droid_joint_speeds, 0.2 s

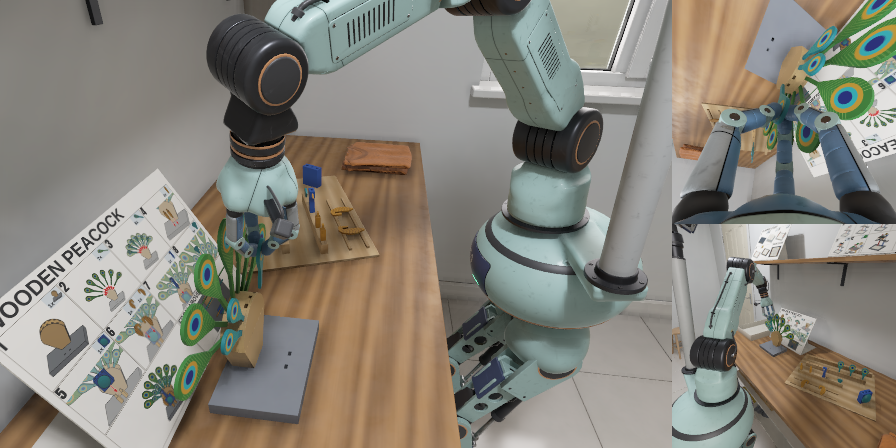R joints -43 34 70 -19 73 48, 465 350 271, 13 -19 -97, 99 3 13, 0, tips 0 -11 146, 5 4 145, -5 4 145. Torso joints 283. Base. Camera 312 805 595, 9 -85 -52, -99 -11 2

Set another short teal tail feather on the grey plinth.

[0.03, 0.37, -0.48, 0.00, 0.13, -0.02, 0.78, 0.000, 0.000, 0.000, 0.000, 0.000, 0.000, 0.000, 0.000, 0.000, 0.000, 0.000, 0.000, 0.00]
